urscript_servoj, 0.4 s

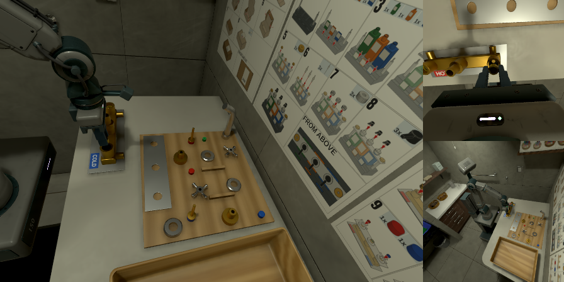R joints 6 -6 20 137 2 44 12, 355 75 983, 8 1 -100, 0 -100 -1, 22. Torso joints 479. Base. Camera 447 -379 1432, 33 63 -70, 94 -28 19
servoj([0.1069, -0.1030, 0.3416, 2.3975, 0.0375, 0.7624, 0.2075])
rq_move(203)
set_torso([0.479])
set_base([0.000, 0.000, 0.0000])

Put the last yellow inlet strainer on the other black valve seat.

servoj([0.1054, -0.0704, 0.3488, 2.4042, 0.0190, 0.7330, 0.2302])
rq_move(209)
set_base([0.000, 0.000, -0.0003])
